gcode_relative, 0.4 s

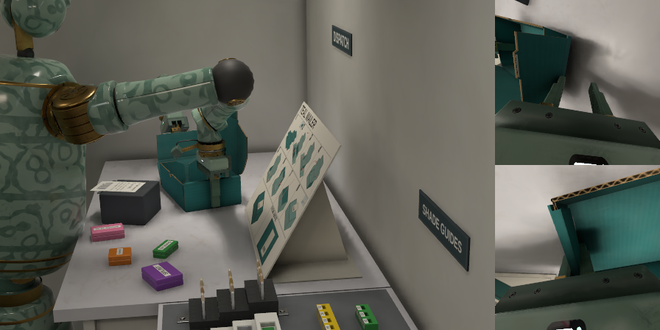R 437 -225 18, 1 0 -100, 38 93 0, 9. L 548 56 60, -22 -53 -82, 31 76 -57, 45. Base. Camera -696 -1597 610, 65 71 -27, 73 -68 -3

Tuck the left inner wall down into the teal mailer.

T1 G91 G1 X0.0 Y0.0 Z0.0 A0.0 B0.0 C0.0 S6.6
T2 G91 G1 X-13.0 Y-32.7 Z11.0 A-3.7 B1.4 C0.0 S45.3
